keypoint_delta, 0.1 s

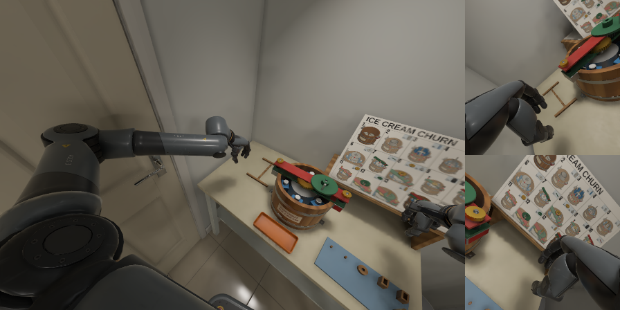R 557 492 211, 3 100 -9, 63 5 77, 36, tips 17 20 123, 26 73 124, 6 73 124, -13 41 67. L 36 480 510, 2 100 1, -71 2 -70, 36, tips 17 -21 123, 26 -73 125, 6 -73 125, -13 -41 66. Base. Camera 741, 0 67 74, 100 0 0

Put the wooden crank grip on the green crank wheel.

R482515514508495477501501492t499500500i500500500r500500500 L500500500497500497503500503t500500500i500500500m500500500r500500500 B500500500
